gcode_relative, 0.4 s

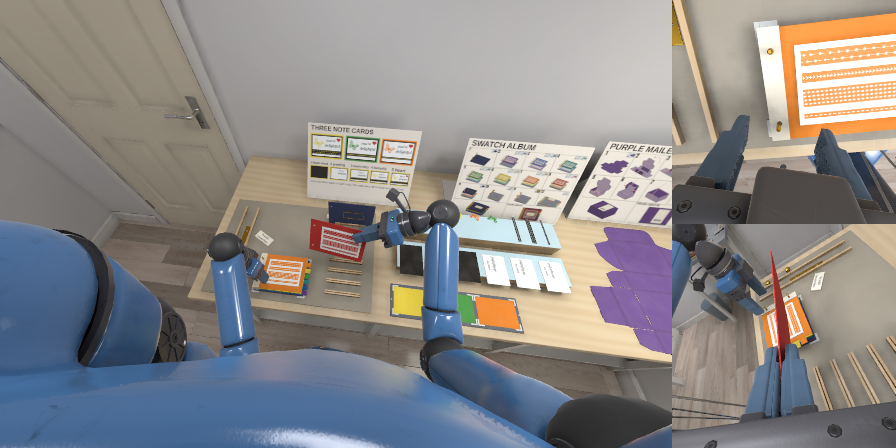R 451 21 240, -14 85 -51, 95 -4 -31, 5. L 337 327 84, 9 -1 -100, -20 -98 -1, 65. Base. Head 11 57. Camera 98 14 843, 53 11 -84, 20 -98 0

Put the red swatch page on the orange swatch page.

T1 G91 G1 X16.6 Y19.7 Z-8.8 A1.1 B15.7 C-4.7 S0.3
T2 G91 G1 X25.0 Y-3.4 Z16.6 A1.9 B-5.0 C-15.7 S94.0
